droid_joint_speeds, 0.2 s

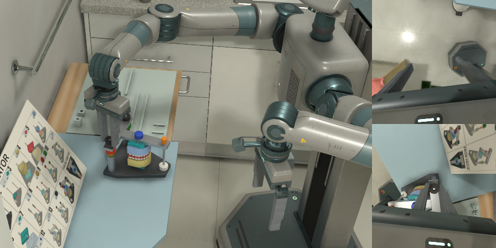R joints 98 -1 -87 57 -85 96 -168, 697 75 143, 0 0 -100, 73 -68 0, 29. L joints 18 114 1 123 120 -93 31, 355 487 254, 0 0 -100, 0 -100 0, 128. Torso joints 606. Base. Camera 757 1380 1319, -16 -74 -65, -98 19 3

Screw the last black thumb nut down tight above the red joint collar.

[0.02, 0.00, -0.04, 0.00, 0.05, -0.03, 2.04, 1.00, 0.00, 0.00, 0.00, 0.00, 0.00, 0.00, 0.00, 0.00, 0.000, 0.000, 0.000, 0.00]
